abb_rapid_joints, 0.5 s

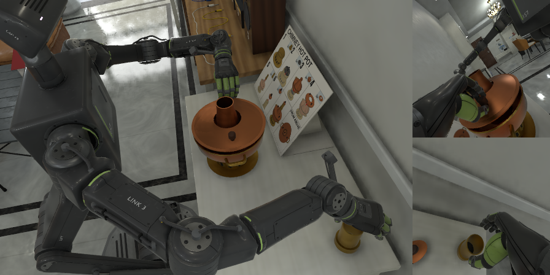R joints 79 53 -92 68 -115 45 -126, 640 -408 851, 7 15 -99, 91 -42 0, 73, tips 15 3 124, 21 91 125, 4 91 125, -13 92 122, -27 91 108. L joints 51 39 -49 82 -53 78 109, 449 96 927, -19 -52 -83, 11 83 -55, 15, tips 15 -32 124, 22 -64 126, 3 -60 126, -12 -56 122, -27 -57 109. Torso joints 389. Base. Camera 282 -697 1623, 7 68 -73, 95 -26 -15
T_ROB_R: MoveAbsJ [79.2,53.3,-92.2,67.7,-115.0,45.1,-125.7], vmax, fine, tool0;
T_ROB_R: g_MoveTo 73.2;
T_ROB_R: Set_thumb [15.0,3.0,123.9];
T_ROB_R: Set_index [21.1,91.2,125.5];
T_ROB_R: Set_middle [4.1,91.3,125.3];
T_ROB_R: Set_ring [-13.0,91.5,121.9];
T_ROB_R: Set_little [-27.2,91.4,108.4];
T_ROB_L: MoveAbsJ [51.5,39.4,-48.5,81.7,-53.1,78.4,109.4], vmax, fine, tool0;
T_ROB_L: g_MoveTo 15.1;
T_ROB_L: Set_thumb [15.3,-31.9,124.4];
T_ROB_L: Set_index [21.7,-64.4,125.7];
T_ROB_L: Set_middle [3.2,-59.6,125.9];
T_ROB_L: Set_ring [-12.4,-55.5,121.8];
T_ROB_L: Set_little [-27.1,-56.8,109.3];
Set_torso [388.8];
Set_base [0.0,0.0,0.0];

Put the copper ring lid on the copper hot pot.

T_ROB_R: MoveAbsJ [77.8,53.0,-92.4,67.3,-115.7,43.6,-124.9], vmax, fine, tool0;
T_ROB_R: g_MoveTo 73.6;
T_ROB_R: Set_thumb [15.1,2.7,123.9];
T_ROB_R: Set_index [21.1,91.4,125.4];
T_ROB_R: Set_middle [4.2,91.5,125.3];
T_ROB_R: Set_ring [-12.9,91.7,121.9];
T_ROB_R: Set_little [-27.5,93.5,108.1];
T_ROB_L: MoveAbsJ [50.6,39.1,-48.4,80.9,-52.5,78.5,108.1], vmax, fine, tool0;
T_ROB_L: g_MoveTo 0.1;
T_ROB_L: Set_thumb [15.8,-47.0,119.5];
T_ROB_L: Set_index [20.5,-50.7,120.8];
T_ROB_L: Set_middle [4.1,-52.7,122.6];
T_ROB_L: Set_ring [-12.4,-55.9,121.8];
T_ROB_L: Set_little [-27.9,-57.3,109.3];
Set_base [0.0,-0.1,0.0];
